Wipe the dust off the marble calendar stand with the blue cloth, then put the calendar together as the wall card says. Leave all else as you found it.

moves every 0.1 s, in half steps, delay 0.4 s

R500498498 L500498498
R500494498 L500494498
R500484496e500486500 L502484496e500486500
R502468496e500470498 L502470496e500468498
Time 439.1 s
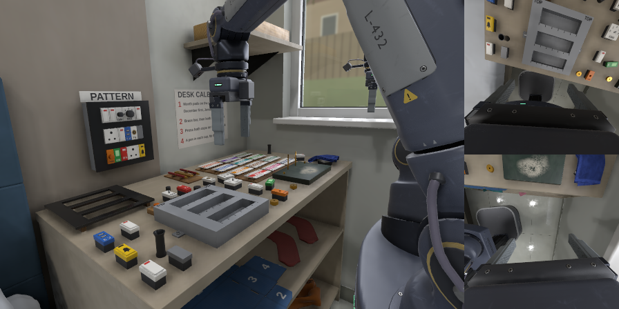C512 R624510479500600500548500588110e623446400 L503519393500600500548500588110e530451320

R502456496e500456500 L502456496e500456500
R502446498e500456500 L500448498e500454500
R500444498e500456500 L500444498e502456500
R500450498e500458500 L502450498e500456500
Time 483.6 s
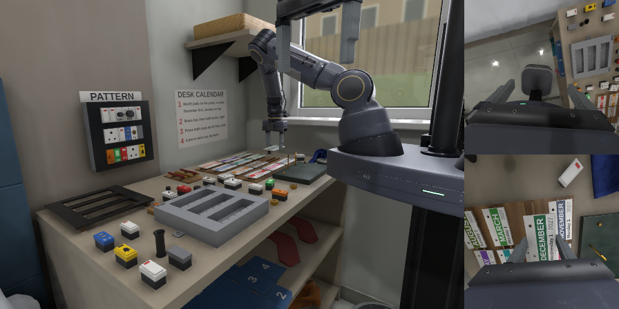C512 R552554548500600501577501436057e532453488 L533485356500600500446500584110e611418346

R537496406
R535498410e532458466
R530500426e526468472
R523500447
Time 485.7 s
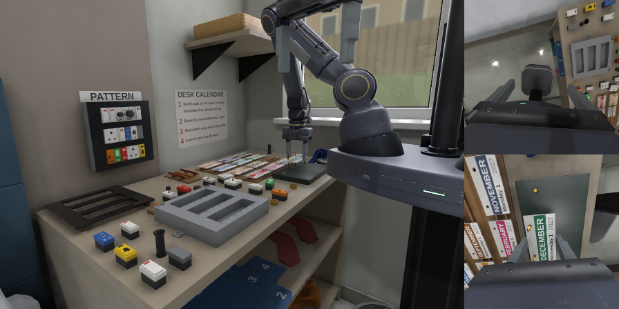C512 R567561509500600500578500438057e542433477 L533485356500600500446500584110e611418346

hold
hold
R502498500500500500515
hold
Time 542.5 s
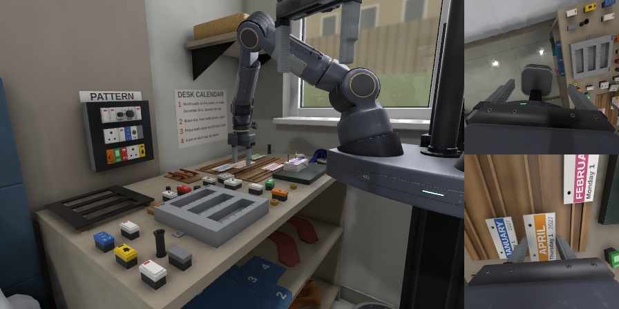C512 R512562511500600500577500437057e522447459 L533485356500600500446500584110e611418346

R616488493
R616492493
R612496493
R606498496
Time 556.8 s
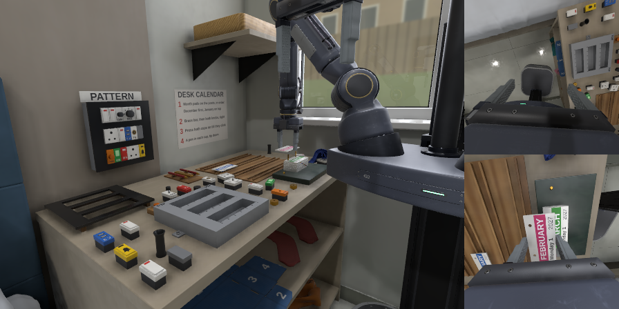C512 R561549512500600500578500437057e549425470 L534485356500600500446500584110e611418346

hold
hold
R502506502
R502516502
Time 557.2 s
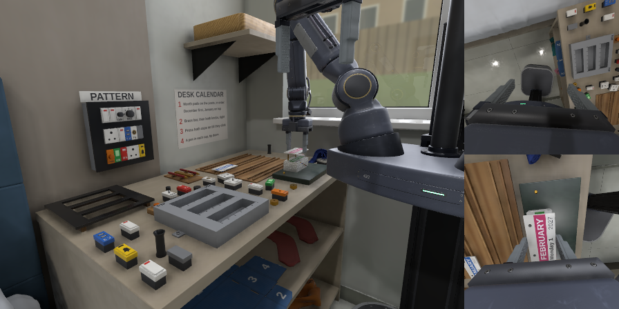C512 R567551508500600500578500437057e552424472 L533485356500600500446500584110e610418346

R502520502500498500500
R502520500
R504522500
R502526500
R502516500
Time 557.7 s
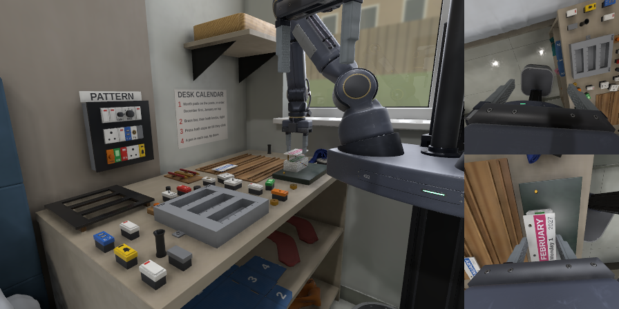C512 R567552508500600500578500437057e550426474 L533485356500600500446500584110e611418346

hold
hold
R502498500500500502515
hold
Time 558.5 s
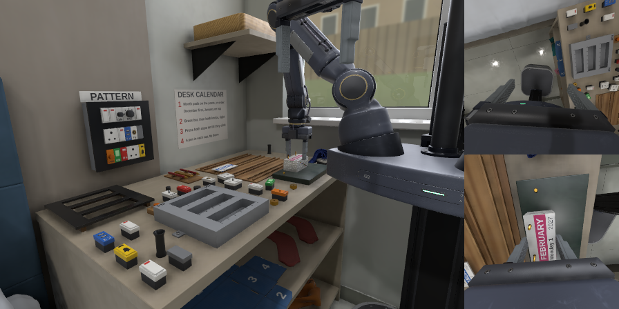C512 R567558509500600500578500438057e548430479 L533485356500600500446500584110e611418346

R502494500
R496476502
R486458503
R454456509e497478448
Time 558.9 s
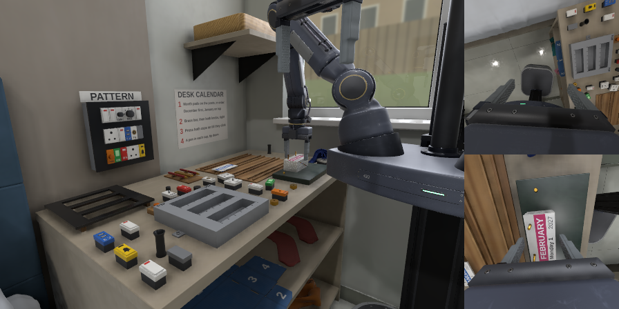C512 R567558508500600500578500438072e548430479 L533485356500600500446500584110e611418346

R421464517
R399480522
R395490524
R395496522
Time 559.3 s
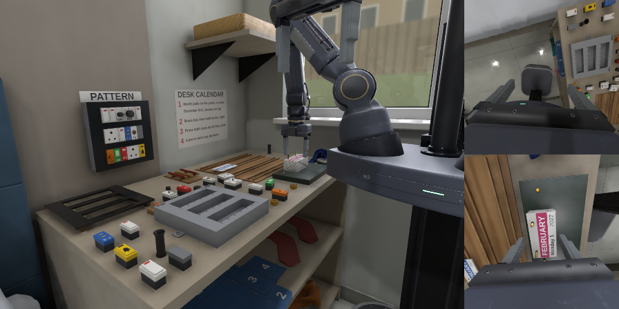C512 R565554509500600500578500438072e549427475 L533485356500600500446500584110e611418346

R393498522
R395500522
R391504522
R395508522
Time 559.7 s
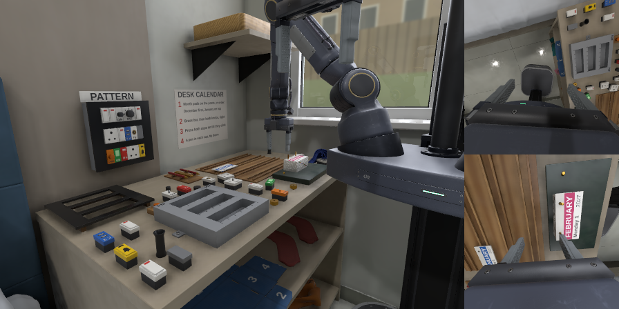C512 R546549513500600500578500438072e542428466 L533485356500600500446500584110e611418346

R397514522
R399522522
R405534522
R419550517
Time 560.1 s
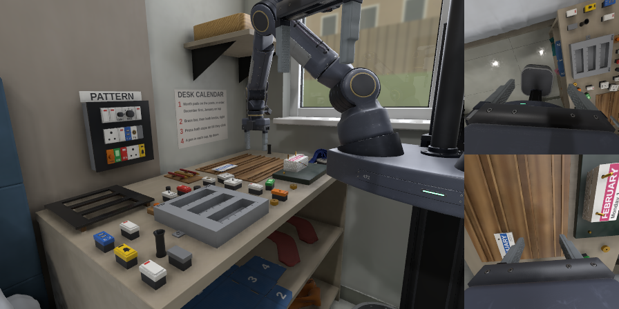C512 R523550518500600500578500438072e532436462 L533485356500600500446500584110e611418346

R439560514
R467554510
R486542505
R498520502
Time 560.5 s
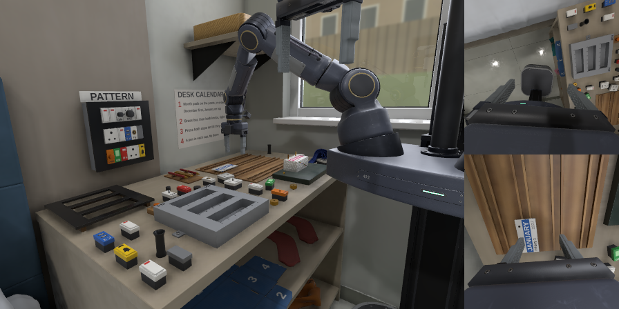C512 R502555522500600500578500438072e522449463 L533485356500600500446500584110e611418346

hold
hold
hold
R504506498
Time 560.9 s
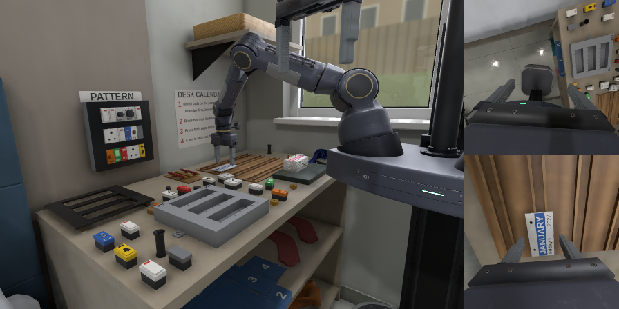C512 R492566524500600500578500438072e517461466 L533485356500600500446500584110e611418346

R504514498
R504516498
R502512500
R502506500
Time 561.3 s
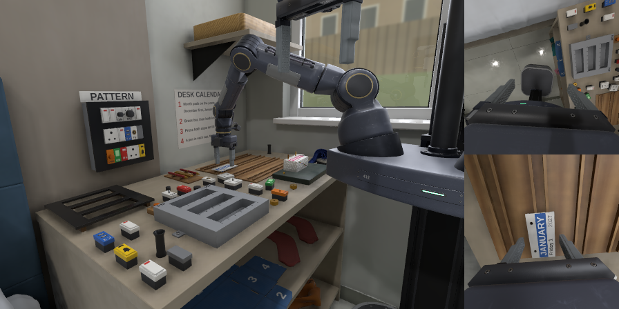C512 R492567524500600500578500438072e517461466 L533485356500600500446500584110e611418346

hold
hold
R502498500500502500481
hold
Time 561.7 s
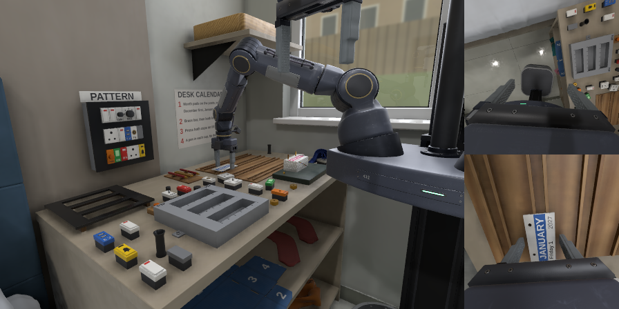C512 R492570524500600500578500438072e516463467 L533485356500600500446500584110e611418346

hold
hold
hold
hold
R504486498
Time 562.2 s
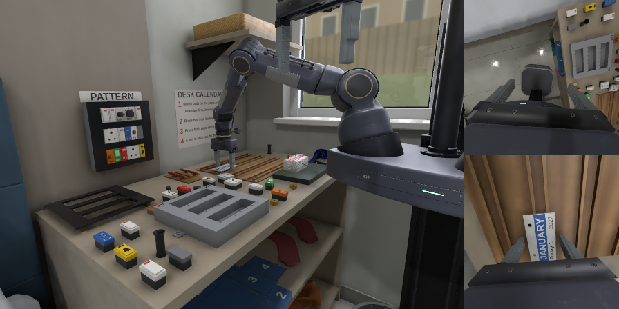C512 R492570524500600500578500437069e516464467 L533485356500600500446500584110e611418346

R506464498500500500495e503482488
R522442495
R545430489
R571430486
R589446481
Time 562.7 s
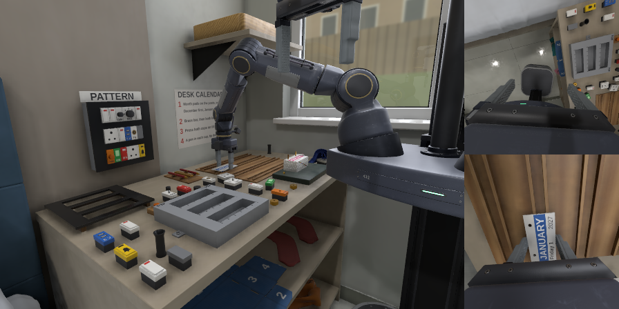C512 R493570524500600500578500437057e516463467 L533485356500600500446500584110e611418346

R599462478
R603476476
R605484478
R607490476
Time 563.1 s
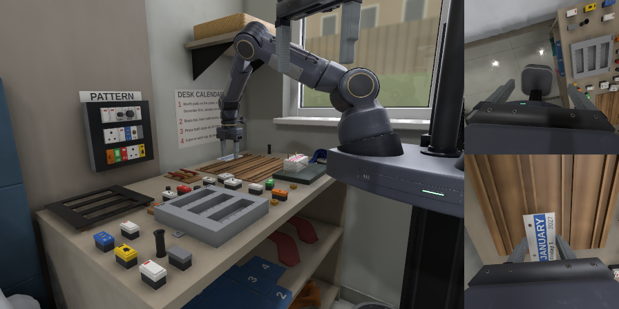C512 R501557522500600500578500437057e521451463 L533485356500600500446500584110e611418346

R607494478
R607496478e543466514
R605498478e543470518
R607498476500500500500e547470521
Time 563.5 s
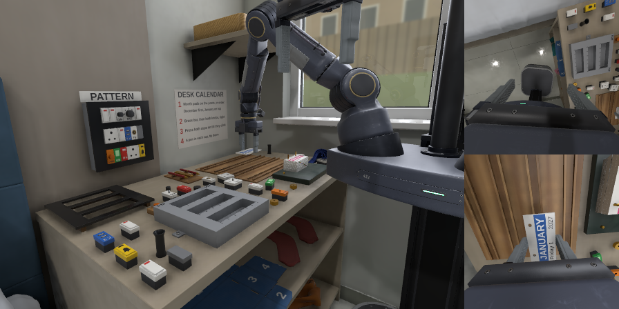C512 R521551518499600500578500437057e531438463 L533485356500600500446500584110e611418346

R605498478
R599500478
R581500481
R559500487
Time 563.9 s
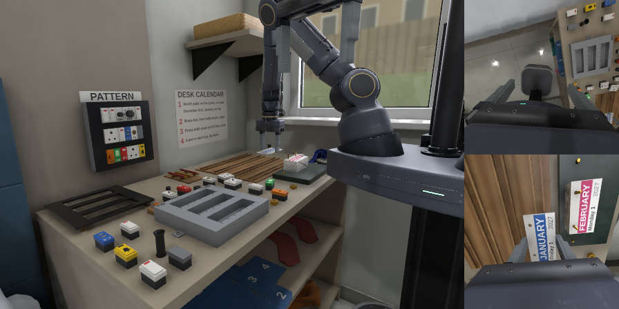C512 R543551513500600500578500437057e540430466 L533485356500600500446500584110e611418346

R534498492
R516498497
hold
hold
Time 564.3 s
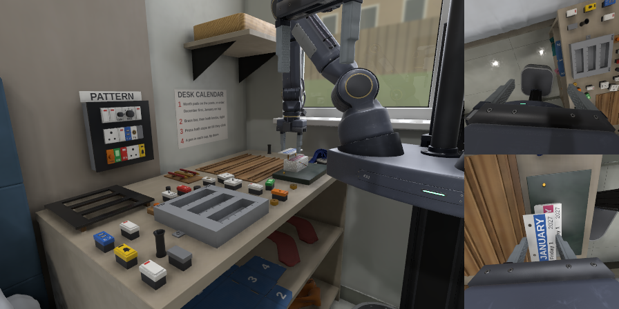C512 R563551509499600500578501437057e550425471 L533485356500600500446500584110e611418346

hold
R500506502
R500512502
R500518502
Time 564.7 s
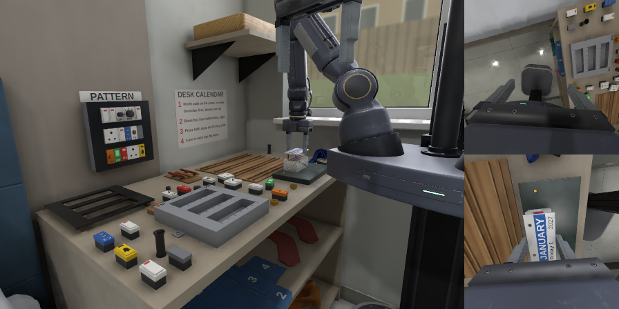C512 R567551508500600500578500437057e552424472 L533485356500600500446500584110e610418346

R502518500
R502518500
R502520500
R502514500
hold
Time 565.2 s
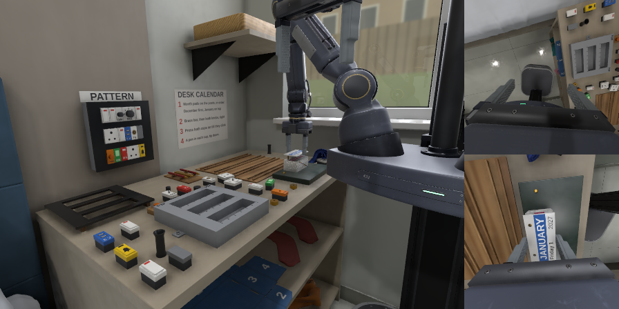C512 R567553508500600500578500437057e550426474 L533485356500600500446500584110e611418346

hold
hold
R502498500500498500515
hold
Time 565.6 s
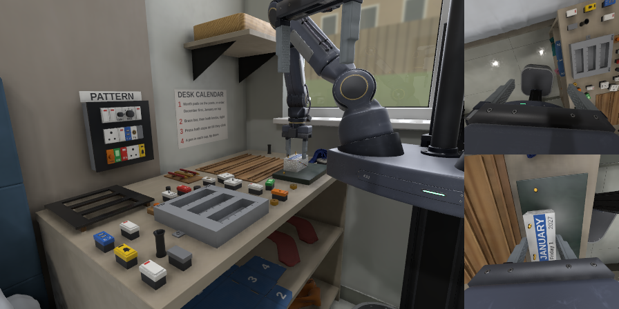C512 R567557508500600500578500437057e548429478 L533485356500600500446500584110e611418346

hold
hold
hold
hold
R498488498
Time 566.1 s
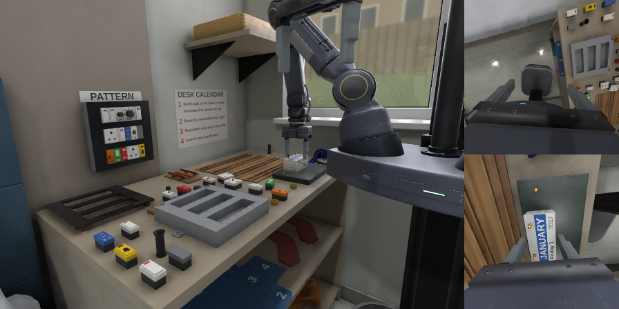C512 R567557508500600500578500438072e548429478 L533485356500600500446500584110e611418346

R486468499500496500500
R460462496500490500500
R422470497500480500500
R396486496500472500460
R387494495500466500460
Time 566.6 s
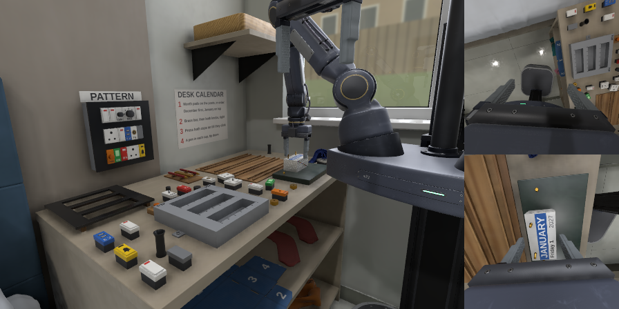C512 R566556508500600500578500438072e548429477 L533485356500600500446500584110e611418346

R387498495500462502460
R395498494500460502461
R401498494500460502500
R408498495500460500500
